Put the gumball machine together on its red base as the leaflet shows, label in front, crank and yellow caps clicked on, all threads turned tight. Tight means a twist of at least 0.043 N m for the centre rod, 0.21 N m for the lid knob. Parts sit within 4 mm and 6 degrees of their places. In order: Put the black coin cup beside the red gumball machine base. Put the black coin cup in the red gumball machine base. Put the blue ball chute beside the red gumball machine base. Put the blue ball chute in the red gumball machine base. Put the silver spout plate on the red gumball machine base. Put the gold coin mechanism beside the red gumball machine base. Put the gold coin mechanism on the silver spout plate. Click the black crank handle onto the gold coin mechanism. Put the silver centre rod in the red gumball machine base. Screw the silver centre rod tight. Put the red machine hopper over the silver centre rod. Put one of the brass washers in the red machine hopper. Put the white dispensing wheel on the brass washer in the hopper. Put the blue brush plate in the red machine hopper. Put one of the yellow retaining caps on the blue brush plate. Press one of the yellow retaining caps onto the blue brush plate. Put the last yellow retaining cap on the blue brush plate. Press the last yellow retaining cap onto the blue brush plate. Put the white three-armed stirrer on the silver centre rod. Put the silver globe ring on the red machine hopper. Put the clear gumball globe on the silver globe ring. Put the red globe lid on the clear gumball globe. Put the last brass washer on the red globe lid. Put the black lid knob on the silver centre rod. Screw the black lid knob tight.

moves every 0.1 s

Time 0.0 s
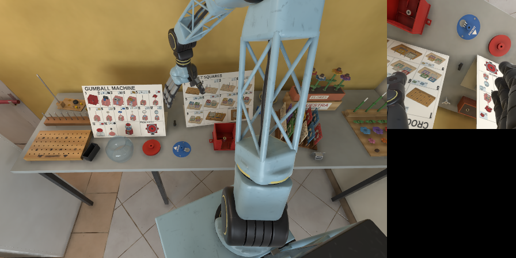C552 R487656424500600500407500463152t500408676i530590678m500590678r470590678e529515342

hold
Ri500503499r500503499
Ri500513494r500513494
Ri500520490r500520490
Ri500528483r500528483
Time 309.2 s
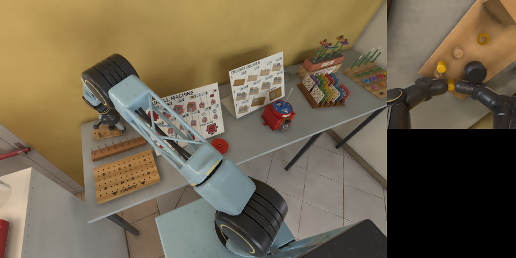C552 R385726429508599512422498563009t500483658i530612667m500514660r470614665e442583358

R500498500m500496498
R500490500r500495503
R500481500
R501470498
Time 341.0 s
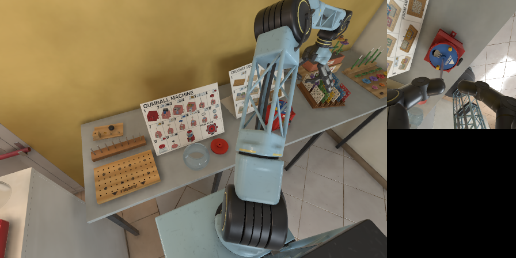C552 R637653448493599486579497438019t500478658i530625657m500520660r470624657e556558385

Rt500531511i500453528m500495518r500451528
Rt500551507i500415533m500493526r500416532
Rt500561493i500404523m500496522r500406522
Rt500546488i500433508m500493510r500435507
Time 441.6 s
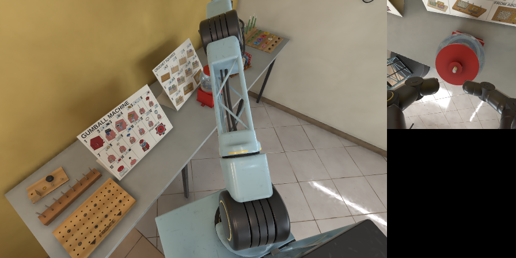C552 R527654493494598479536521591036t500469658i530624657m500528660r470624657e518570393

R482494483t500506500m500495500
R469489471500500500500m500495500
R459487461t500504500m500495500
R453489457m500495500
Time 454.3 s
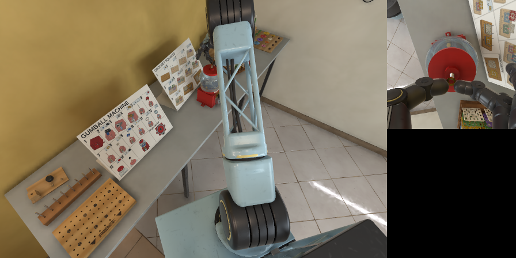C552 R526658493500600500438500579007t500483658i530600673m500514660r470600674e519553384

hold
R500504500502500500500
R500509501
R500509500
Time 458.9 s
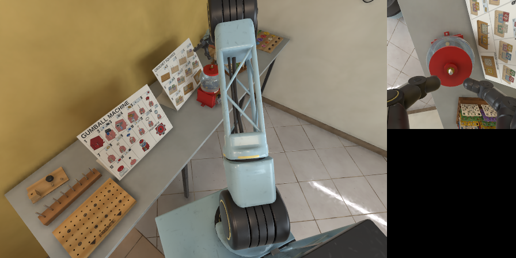C552 R525653494499600502438498579052t500463671i530624657m500538674r470625657e520551382

Rt500449506m500551504
Rt500464498m500531498
Rt500480496m500513497
Rm500504499
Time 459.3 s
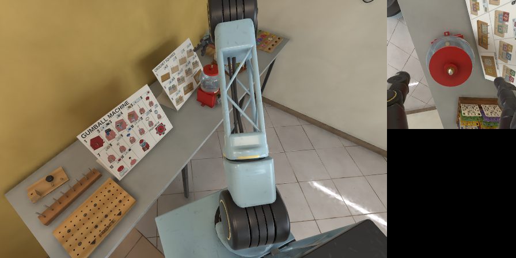C552 R525653494499600502438498579152t500411677i530624657m500590679r470625657e520551382

hold
R493499495t500502500m500497500
R481497485t500507500m500493500
R466494475t500509500m500491500
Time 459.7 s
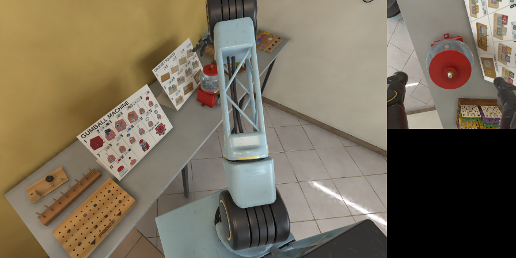C552 R522653491499600502438498579152t500411677i530624657m500586679r470625657e518548379

R454493469t500510499m500490499e474476476
R447494467t500509499m500490499
R442496467t500508499m500490499
R441496468t500507500m500490500
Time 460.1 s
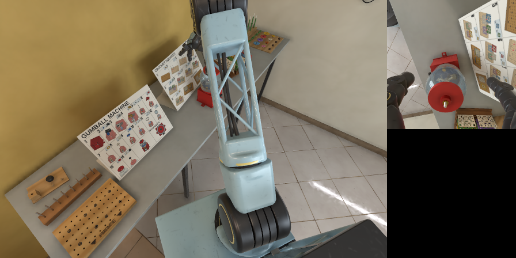C552 R502651479499600502438497579127t500423676i530624657m500573678r470625657e508539369

R440496469t500507500m500490501
R439496470t500507500m500489501
R438496470t500507499m500488500
R438496471500496499500t500508500m500489500
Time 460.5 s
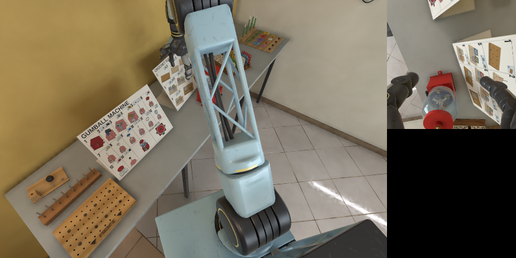C552 R476649466499600502439498579107t500430676i530624657m500560678r470625657e498534361

R439497470499490499500t500508500m500489500
R438497471499484500500t500508500m500490500e479497484
R439496471500478500500t500509500m500489500
R439497471500473500500t500509500m500489500
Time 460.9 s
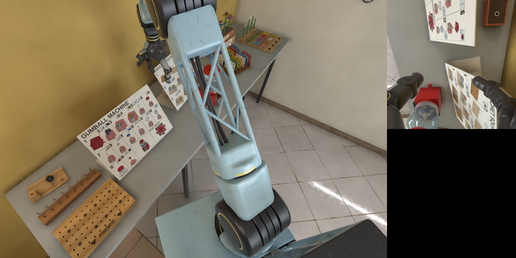C552 R451648454500600502423499564085t500439676i530624657m500547678r470625657e489532354

R439498470499472500500t500510500m500488500
R440499470499472500500t500509500m500488500
R439500470500472500500t500509500m500494500
R439500468500472500500t500510500m500495500
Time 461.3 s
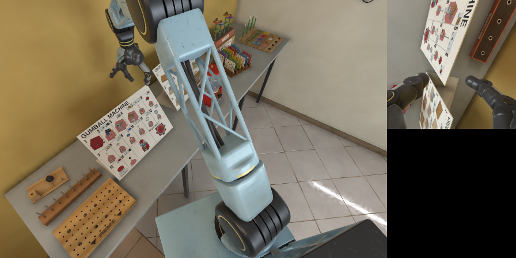C552 R425647442500600501404499529062t500449676i530624657m500534678r470625657e482533351

R440501468500472500500t500511500m500496500
R441503467499473500500t500512500
R441504466499473500500t500512500e476511494
R442505465500472500500t500507498i500498501m500489497r500498502
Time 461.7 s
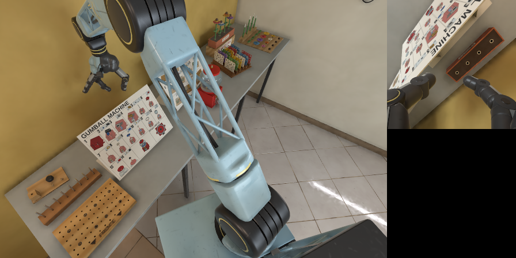C552 R400648429500600500401500489046t500462676i530624657m500531678r470625657e473537349

R443506464500472500500t500501500i500500499m500500499r500500499
R444508463500476501500t500502500i500501499m500502500r500500499
R445510462499482501500t500502500r500501499
R447513460500489500500t500503500
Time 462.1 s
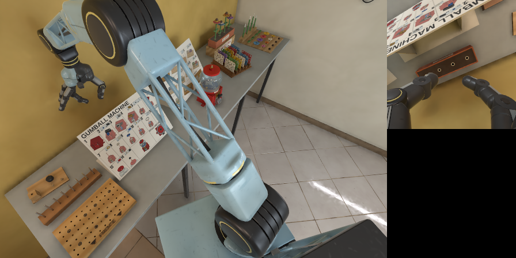C552 R377652414500600500410500456041t500465676i530625656m500530678r470624657e463543346

R449516457500494500500
R453520455
R457523454
R459526454
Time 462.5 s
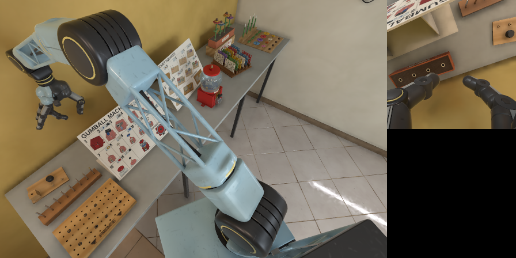C552 R357660396501600500413501451040t500467676i530625657m500530678r470625657e451551341

R462530453
R465534452
R468536453
R470540454
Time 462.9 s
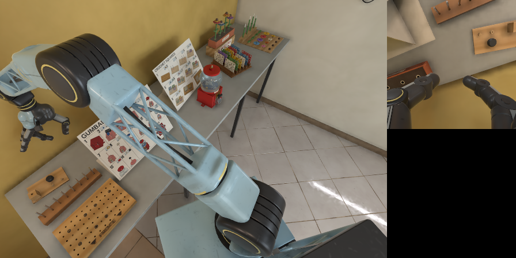C552 R342673376501600500413501451040t500467676i530625657m500530678r470625657e439559334

R472543456
R472545459e474528480
R472546462
R473547466
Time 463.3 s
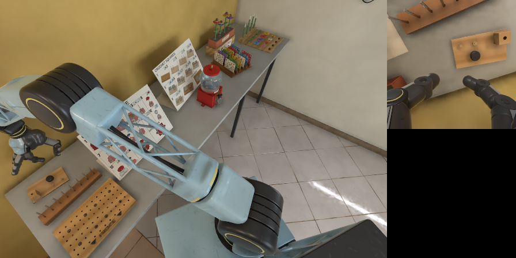C552 R330691359501600500413501451040t500467676i530625657m500530678r470625657e428571326

R474546473
R476541479
R479535484
R485525489
